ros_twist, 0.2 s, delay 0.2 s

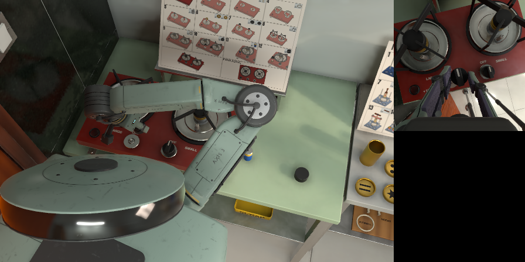R 481 209 920, 34 -4 -94, -12 -99 0, 36. Base. Camera 32 -237 1918, 43 24 -87, 41 -91 -5

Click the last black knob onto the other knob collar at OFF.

twist: {linear: {x: -0.020, y: 0.025, z: -0.069}, angular: {x: 0.00, y: -0.01, z: -0.02}}
gripper: {position: 0.000}
cmd_vel: {linear: {x: 0.000, y: 0.000}, angular: {z: 0.00}}
